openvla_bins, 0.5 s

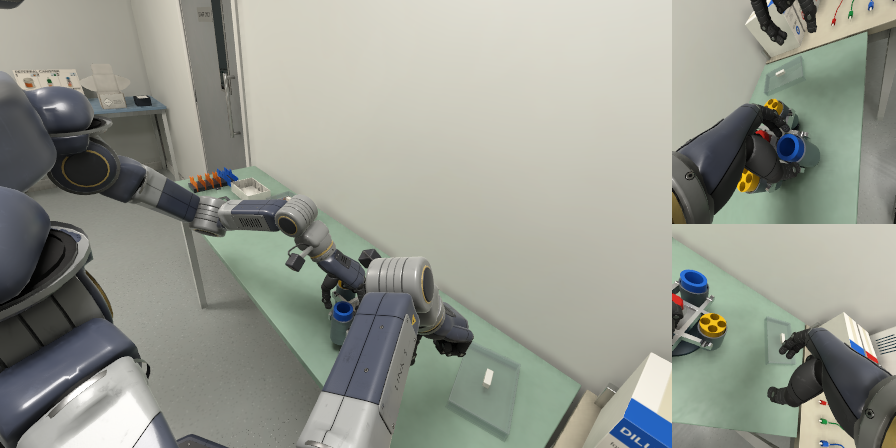R 159 221 553, -6 86 51, 87 -21 44, 56, tips 15 11 125, 24 82 125, 7 83 125, -10 40 66, -22 39 59. L 18 186 711, -6 87 50, -98 -14 14, 51, tips 15 -13 124, 24 -78 126, 6 -79 126, -10 -42 57, -22 -41 52. Base. Camera 657, 5 -86 -51

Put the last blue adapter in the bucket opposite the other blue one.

128 128 128 128 128 128 150 128 128 128 128 128 128 128 128 128 128 128 128 128 128 128 94 98 85 130 128 129 189 128 131 128 128 125 128 129 126 127 128 128 132 128 128 131 128 128 128
